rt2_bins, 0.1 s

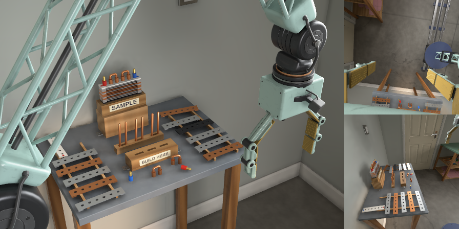R 56 -654 1082, 0 0 -100, 0 100 0, 176. Base. Camera -597 18 1795, 74 -41 -53, -49 -87 -1

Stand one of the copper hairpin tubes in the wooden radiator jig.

0 140 129 129 128 128 134 58 128 128 128
